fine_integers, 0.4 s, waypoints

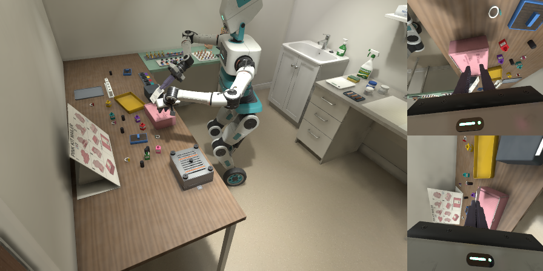R 556 69 169, 71 41 -57, -53 -22 -82, 0. L 555 280 134, 24 -60 -77, 93 37 0, 27. Base. Camera 515 1511 953, -14 -76 -64, -99 14 5
55552,6948,16945,-18895,11945,-5483,28,55460,27981,13371,14152,20810,-5143,2692,0,0,0

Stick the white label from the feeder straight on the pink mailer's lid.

55585,14668,16720,-18893,11890,-5451,0,55775,28246,13143,14024,20880,-5105,2692,19,-2,1
